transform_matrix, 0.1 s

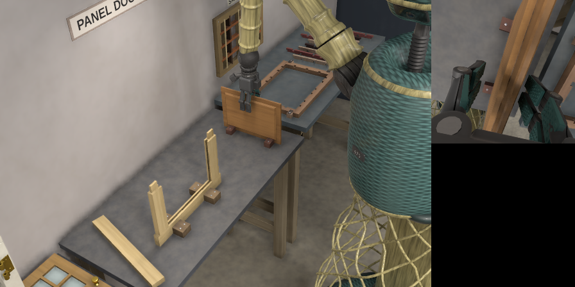R 235 -727 183, -2 -3 -100, -82 -58 3, 64. Base. Camera 965 976 1397, -25 -75 -61, -93 36 -7
matrix: 0.577 -0.817 -0.017 0.235 -0.817 -0.576 -0.027 -0.727 0.012 0.029 -0.999 0.183; gripper: 0.064
base: 0.000 0.000 0.000

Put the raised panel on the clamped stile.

matrix: 0.577 -0.817 -0.017 0.235 -0.817 -0.576 -0.027 -0.728 0.012 0.029 -0.999 0.183; gripper: 0.024
